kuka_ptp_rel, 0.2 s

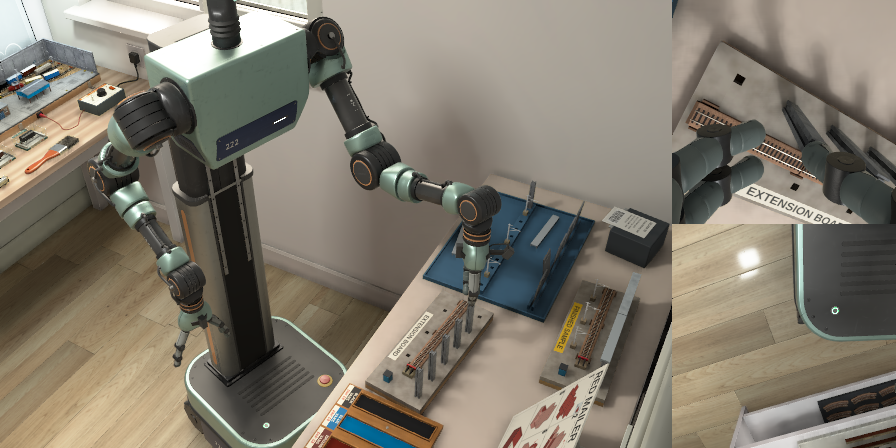R joints -49 1 107 0 -58 -90, 98 -241 669, 0 0 -100, -1 100 0, 126, tips 0 -75 146, 12 74 147, -12 74 147. L joints 34 -2 72 4 -100 132, 607 192 905, 10 -11 -99, 63 -76 15, 21, tips 0 19 145, 12 -19 147, -12 -19 147. Torso joints 782. Base. Camera 1321 -831 2139, -58 51 -64, 68 73 -4

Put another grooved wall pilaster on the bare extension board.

R: PTP_REL {A1 -0.16, A2 0.07, A3 0.02, A4 0.08, A5 0.21, A6 0.01}
L: PTP_REL {A1 0.22, A2 -0.15, A3 2.13, A4 -0.12, A5 -2.26, A6 0.19}
L: GRIP(22.3)
